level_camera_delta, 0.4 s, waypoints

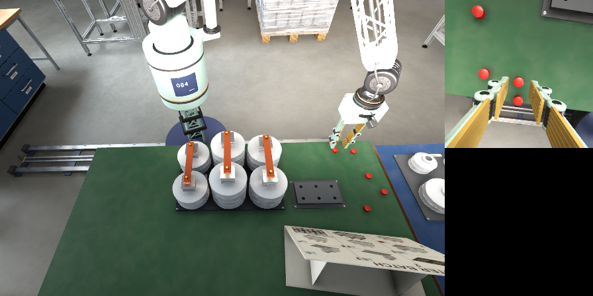R 458 792 563, -1 100 0, -100 -1 1, 42. Base. Camera 852, -5 82 57, 100 6 0

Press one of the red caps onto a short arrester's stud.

R500526500500500499500 B500500500
